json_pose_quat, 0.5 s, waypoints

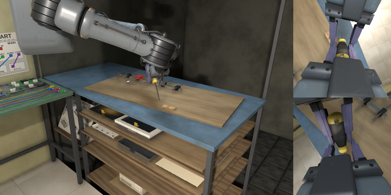R 501 132 169, 0 71 -71, 100 0 0, 50. L 500 153 190, 0 -66 -75, -100 0 0, 33. Base. Camera 66 -1032 568, 29 88 -38, 95 -32 0
{"right": {"position": [0.501, 0.132, 0.169], "rotation": [0.270, -0.654, -0.652, -0.272], "gripper": 0.050}, "left": {"position": [0.500, 0.153, 0.190], "rotation": [0.253, 0.662, -0.660, 0.250], "gripper": 0.033}, "base": [0.000, 0.000, 0.000]}

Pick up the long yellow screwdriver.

{"right": {"position": [0.501, 0.126, 0.177], "rotation": [0.269, -0.655, -0.651, -0.273]}, "left": {"position": [0.501, 0.153, 0.191], "rotation": [0.252, 0.659, -0.663, 0.251], "gripper": 0.023}}
